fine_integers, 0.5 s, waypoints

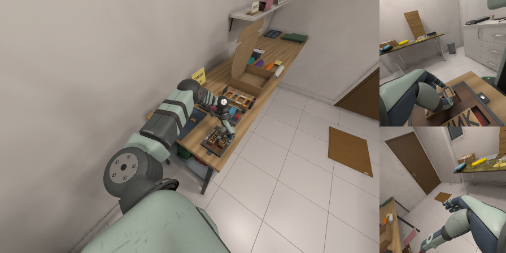R 460 -227 385, 68 65 -33, 61 -75 -24, 81, tips 13 -10 103, 18 89 104, 3 90 105, -11 90 102. L 464 213 50, -55 -11 -83, -19 98 -1, 14, tips 13 -21 104, 12 -58 105, 5 -38 53, -8 -35 48. Base. Head 49 51. Camera 104 57 621, 40 47 -78, 76 -65 0
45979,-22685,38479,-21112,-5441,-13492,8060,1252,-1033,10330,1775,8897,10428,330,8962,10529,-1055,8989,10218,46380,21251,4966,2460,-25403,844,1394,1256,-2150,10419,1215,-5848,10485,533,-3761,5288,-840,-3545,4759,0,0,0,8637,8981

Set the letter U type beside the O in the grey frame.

45960,-22647,38495,-21107,-5451,-13504,8060,1251,-1032,10330,1776,8896,10428,329,8961,10529,-1056,8988,10219,46438,21362,4625,2447,-25405,834,21,1380,-3787,9935,1480,-4173,9996,535,-3765,5283,-835,-3471,4825,7,-13,0,8633,8980
